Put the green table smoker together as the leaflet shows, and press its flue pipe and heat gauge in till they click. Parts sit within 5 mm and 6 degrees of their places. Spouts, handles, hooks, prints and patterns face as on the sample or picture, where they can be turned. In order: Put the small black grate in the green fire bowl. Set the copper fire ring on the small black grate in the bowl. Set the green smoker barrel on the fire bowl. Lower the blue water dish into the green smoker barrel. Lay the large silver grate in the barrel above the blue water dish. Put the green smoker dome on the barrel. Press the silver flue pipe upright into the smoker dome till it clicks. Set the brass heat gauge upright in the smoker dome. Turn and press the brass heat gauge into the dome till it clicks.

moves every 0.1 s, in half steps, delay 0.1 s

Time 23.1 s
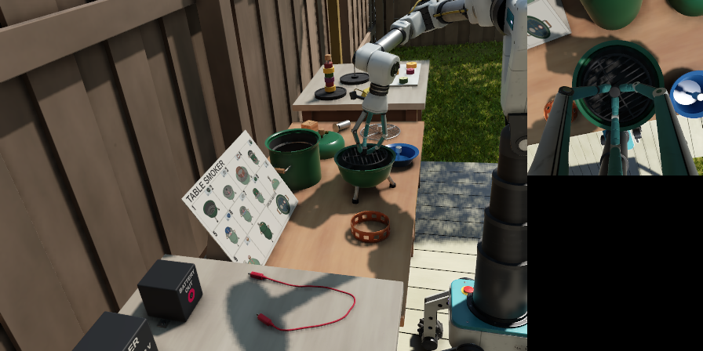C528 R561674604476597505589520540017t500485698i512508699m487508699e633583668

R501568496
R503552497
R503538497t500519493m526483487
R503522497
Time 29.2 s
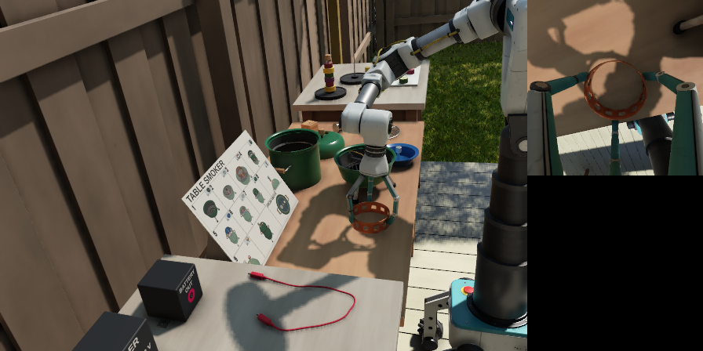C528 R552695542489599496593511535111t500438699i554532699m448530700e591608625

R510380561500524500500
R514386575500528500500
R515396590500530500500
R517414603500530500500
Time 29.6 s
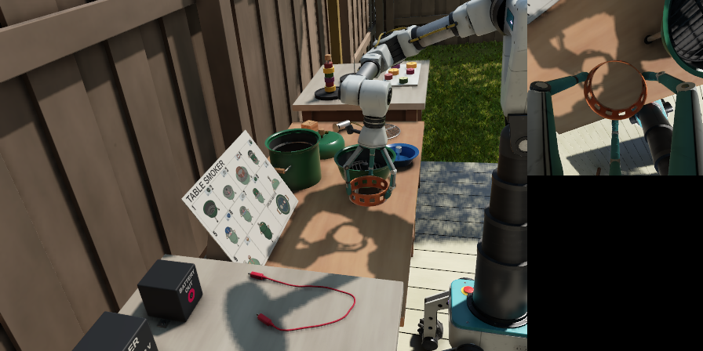C528 R554677552488599497597512523111t500438699i554532699m448530700e593599635

R518436617501530498500
R520458626501530498500
R521476633501530498500
R523488635502530501500
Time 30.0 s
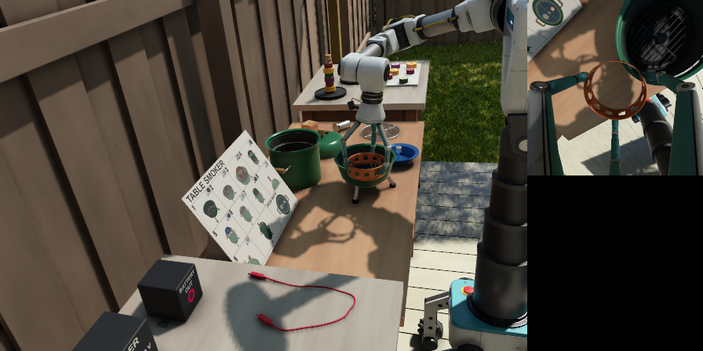C528 R556667570488599499599512506111t500438699i554532699m448530700e603592648

R523494635502528501500e605470575
R521496633503528499500
R518496619501524498500
R515496596501520498500
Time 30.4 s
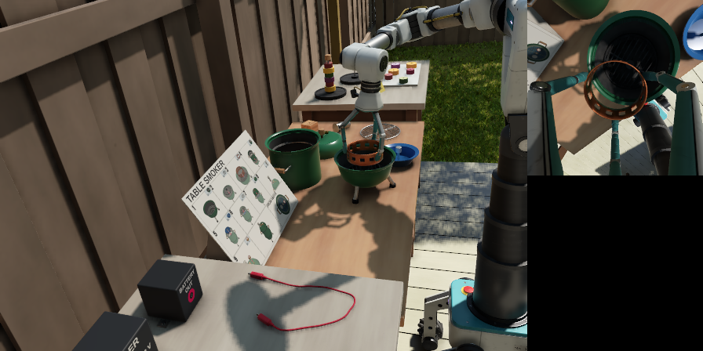C528 R560667592489599501599511491111t500438699i554532699m448530700e619588661

R512496568502514501500i485488500
R508498537502508501500
hold
hold
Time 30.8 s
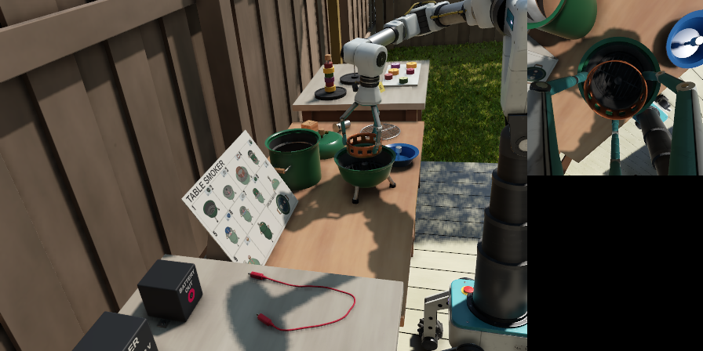C528 R561667604489599502598511483111t500438699i555531699m448530700e630586666

hold
R501496498
hold
hold
Ri484490500m513491500
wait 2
R499516496498502499500
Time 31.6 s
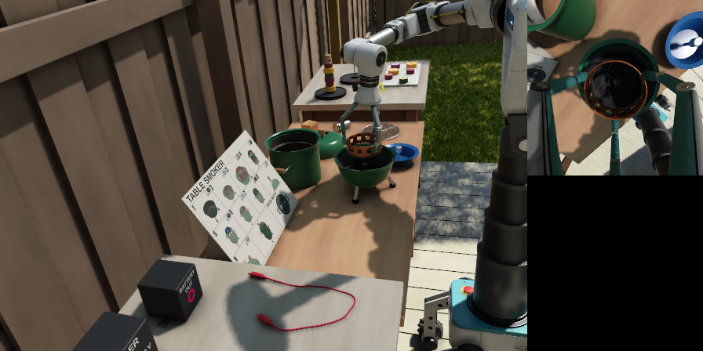C528 R561667604489599502598511483111t500438699i555532699m448530700e630585666

R500538494499504497500
R500562494
R502576494
R501574496
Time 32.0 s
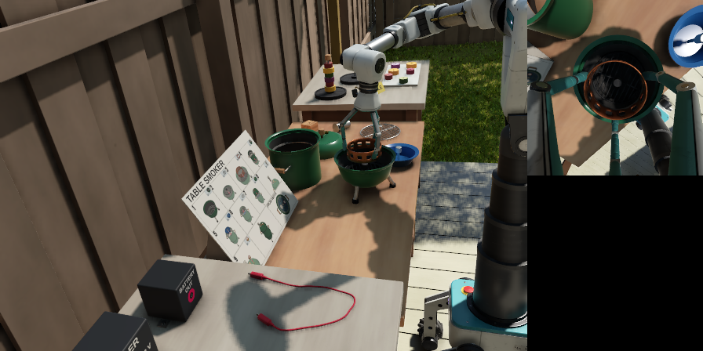C528 R561673603490599502598510481111t500438699i555532699m448530700e629588665

R503566497
R501552496
R501538498
R501522496
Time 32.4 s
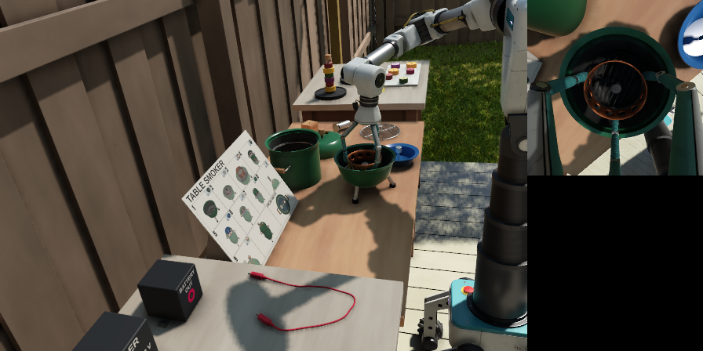C528 R561684603490599502598510481111t500438699i554532699m448530700e629593664

hold
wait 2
Rt501509500i488491500m510493500
R501496498t500503500i496497500m503498500
Rt500499500i501500500m499500500
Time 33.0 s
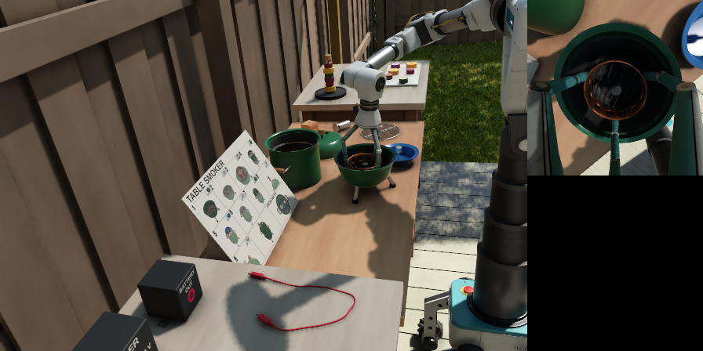C528 R561686603490599502598510481112t500437699i555532699m447530700e629594663

Rt500499500i501501500m499501500
Rt500498500i501501500m499501500
R501492498t500498500i502501500m498501500
R501468498t500495500i505502500m495503500e504480508
R501440498t500494500i505502500m493504500
R497412501500498500500m495503500
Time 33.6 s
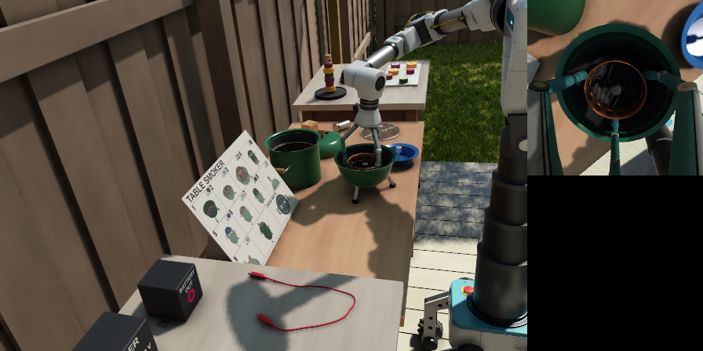C528 R561685603490599502598510481118t500434699i557534699m445532700e629593663

R490396505500494500500
R460402522501482498500
R430420541501470496500
R404444557502460494500
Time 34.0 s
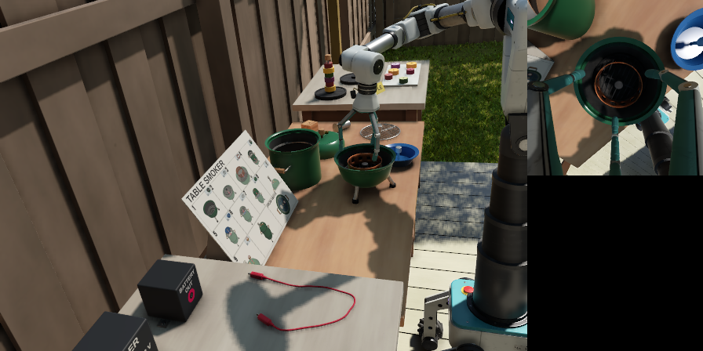C528 R559671605490599502598510484129t500429699i561535699m439535700e629587665

R390460567502454494500
R382468571502450494500
R379472572502448494500
R379474572502448494500
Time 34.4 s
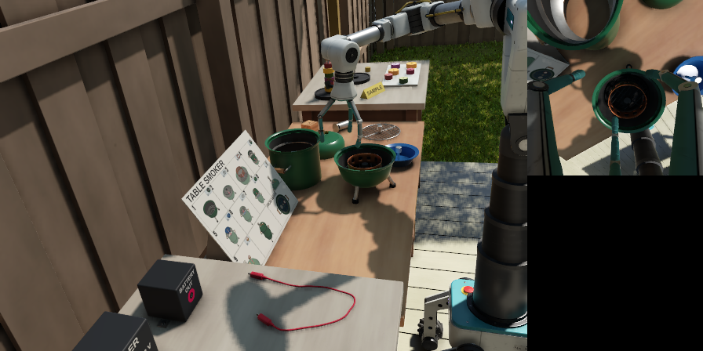C528 R543663615493600500599507508129t500429699i561535699m439535700e622584663

R379476572501448496500
R379474572501448496500
R381476573501448496500
R382482571503450497500
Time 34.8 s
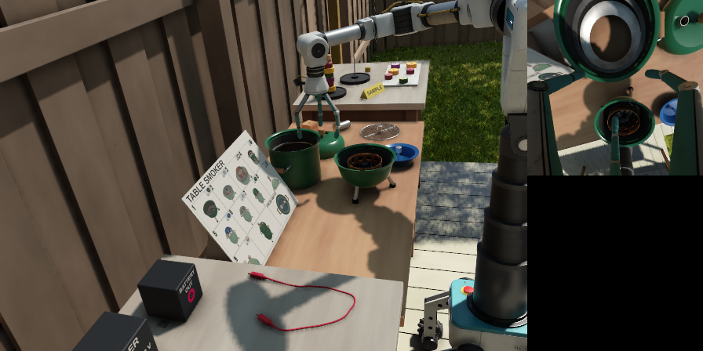C528 R526660625497600499595504532129t500429699i561535699m439535700e610581657

R390494567503452497500
R414516551503462499500
R444534533503474499500
R473534518
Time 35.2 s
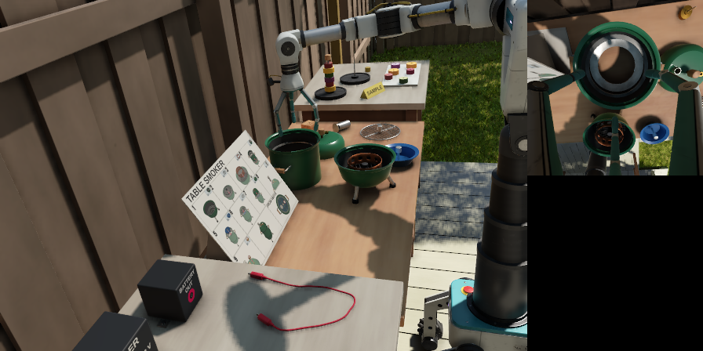C528 R506658637500600499581501558129t500429699i561535699m439535700e595579645

hold
hold
hold
hold
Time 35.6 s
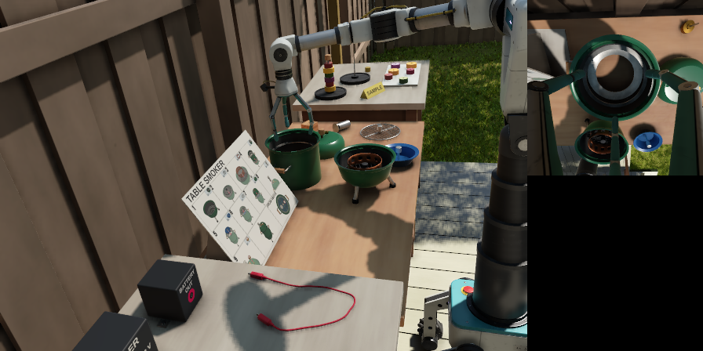C528 R502663640500600499578500563129t500429699i561535699m439535700e591581641

hold
R504518495502500501500t500495500i504503500m495503499
R504538495t500493500i506503500m494504499
R504556495i505503500m495503500
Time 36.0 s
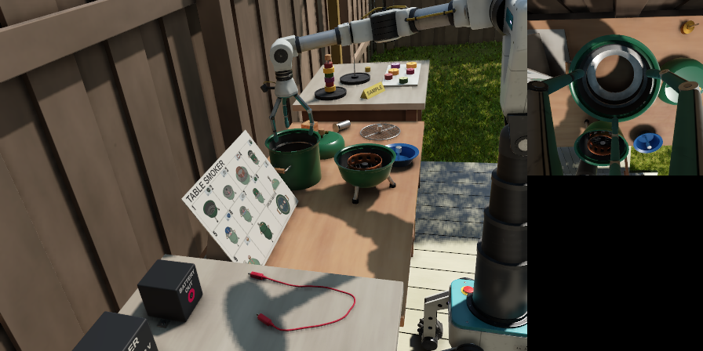C528 R502664640500600500578500563135t500426699i564537699m436537699e592581641

R501560496
R501560496501500503500
R503554497
R503536497
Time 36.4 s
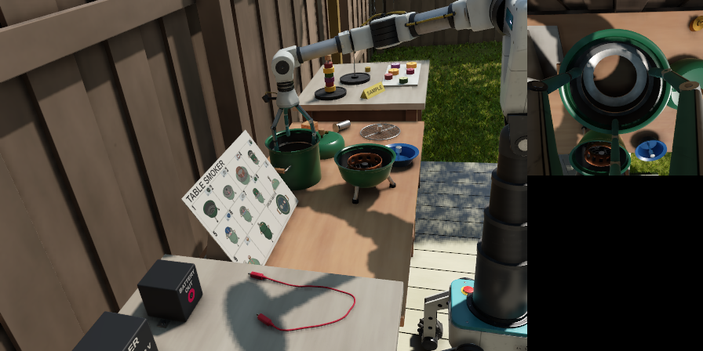C528 R502674640500600500578500563143t500422699i567539699m433539699e591585639

hold
hold
hold
hold
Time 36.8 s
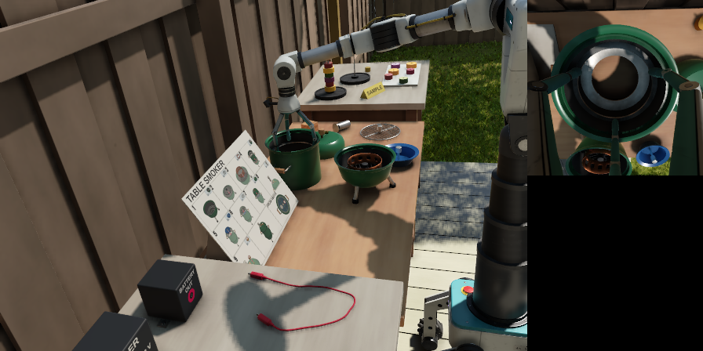C528 R502678640499600501578500563143t500422699i567539699m433539699e591588638

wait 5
R503494499t500495500i504503500m496502500
Rt500489500i509505500m491505500
Rt500485500i513507500m487508500
Rt500485499i519511497m480512497
Rt500477495i524514494m476514493
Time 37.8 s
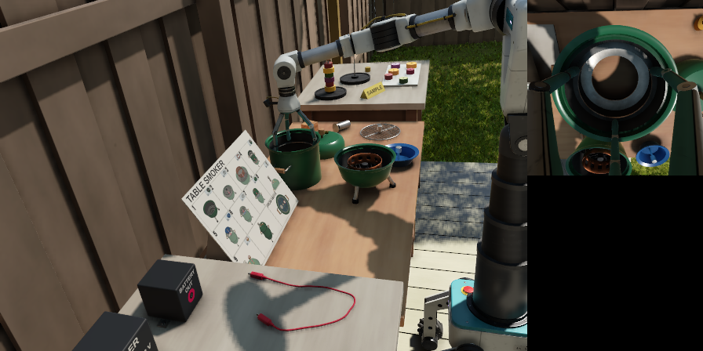C528 R502677640499600501578500563150t500417701i570540701m430540702e591588638

Rt500474492i527516491m473516490
R503500497t500471490i530518488m470518487
Rt500469488i533521485m467521485
Rt500467486i536523481m464524482
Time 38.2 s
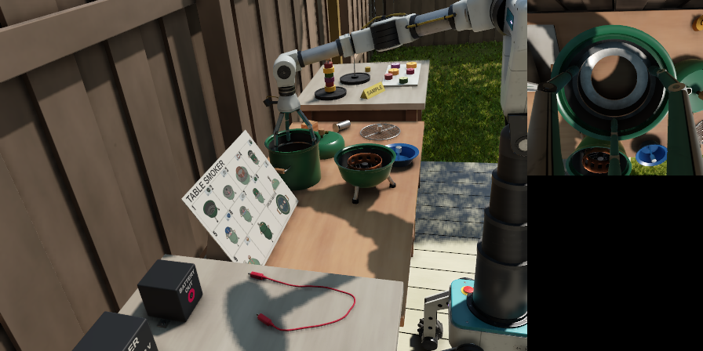C528 R502677640499600501578500563151t500415703i570539705m429539704e591587638

Rt500465485i539526479m461527480
Rt500464484i543528476m459529477
Ri546530475m456531475
Rt500464485i549532472m453533472
R503496499i551533470m451534470
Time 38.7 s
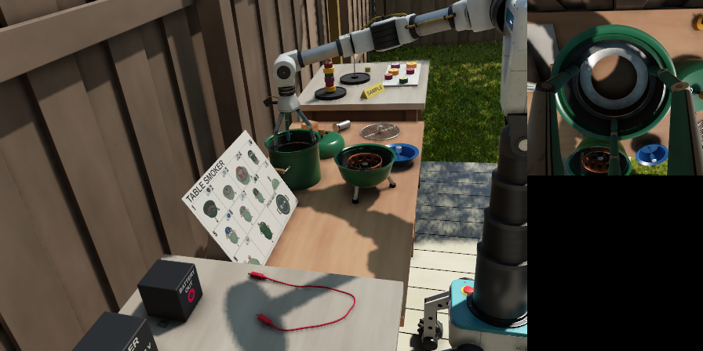C528 R502677640500600501578500563151t500415702i570538704m429538704e591587638

R503474499i550533470m451534470
R503448499498498499500m451534470
R501412496i550533471
R504388495499494497500
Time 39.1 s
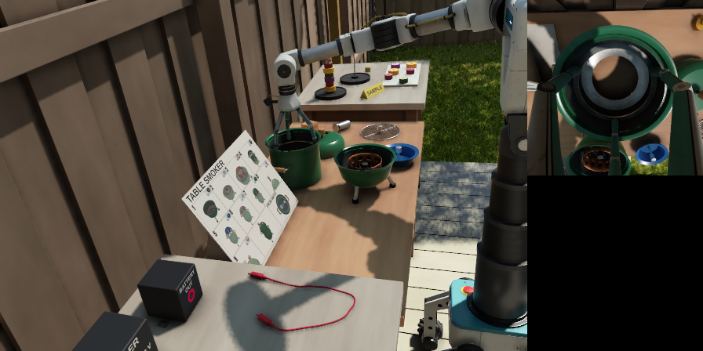C528 R503675640499600500578500563151t500417703i570540703m429541703e592586639

R504372495501490498500
R506362494501486498500
R509354493500484500500
R514352490500482500500
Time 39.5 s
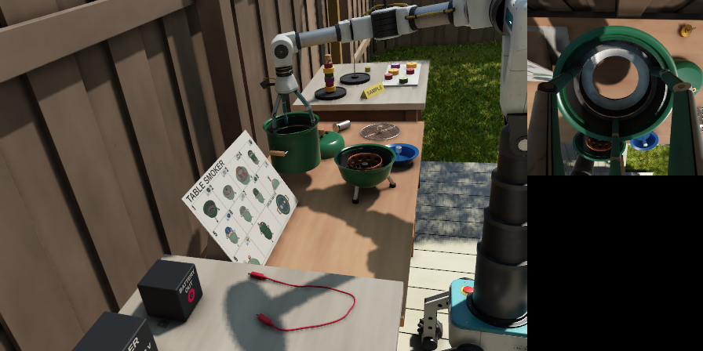C528 R503657640500600500574500567151t500417703i571541703m430542703e592578642

R529358478500480500500
R549372468500478500500
R577406451500478500500
R600440438500478500500m450531471
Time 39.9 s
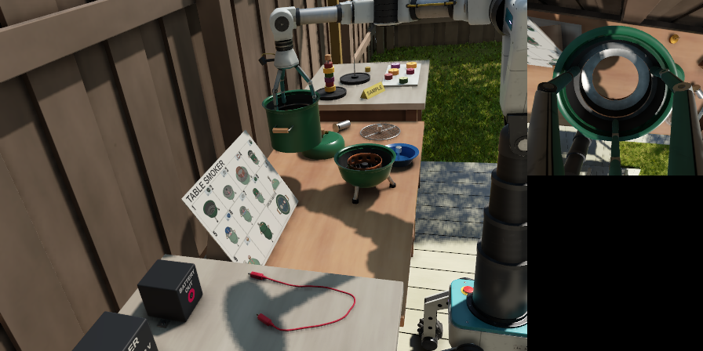C528 R506636637500600500567500574151t500418703i571541703m430542703e596568647

R616472428500480500500
R623494427501482498500
R626508423499482497500
R625516421499482497500e568512543
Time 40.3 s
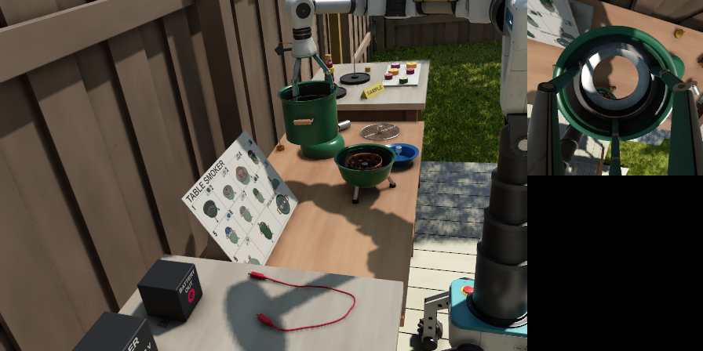C528 R522629628499600501558500582151t500417703i571541703m429541703e607567656

R625520421499482497500i550531471
R625522421499482497500
R623524422499482497500
R617522426498482499500
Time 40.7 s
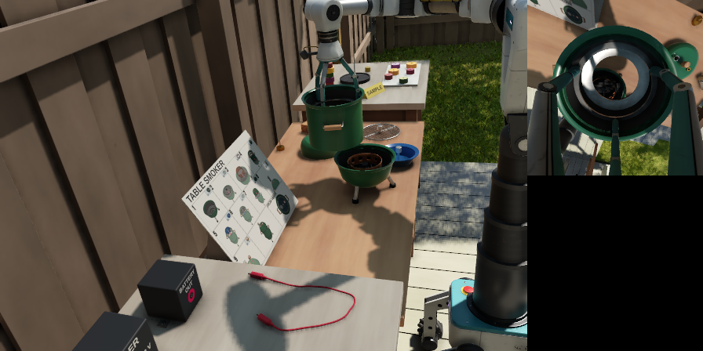C528 R542632616500600501549500587151t500417703i571541703m430541703e617569662

R598518437498486499500m450530471
R579514451499488497500
R549506468
R526502481501496498500
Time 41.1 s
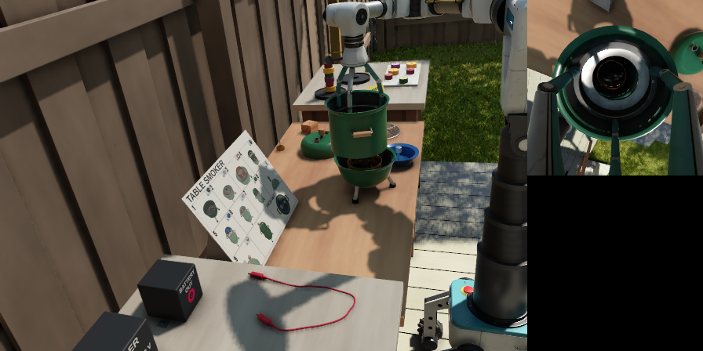C528 R557636606499600500542500591151t500417703i571541703m429541703e623571665

hold
hold
hold
hold
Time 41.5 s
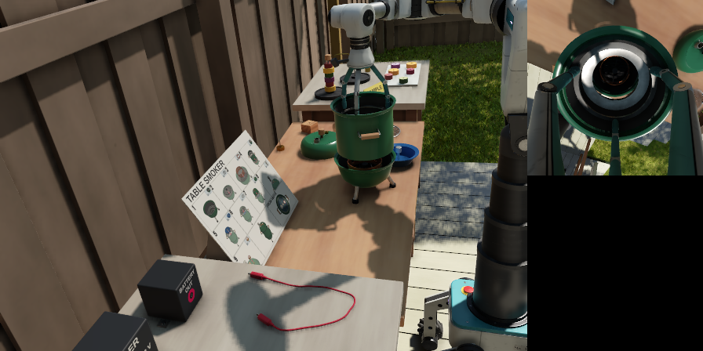C528 R562637604500600500540500592151t500417703i571541703m429541703e624572666

hold
Rm449530471
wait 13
Ri551530471
Rm449529471
hold
hold
hold
hold
hold
R501512498499500502500
R501528498499500504500
R501538498
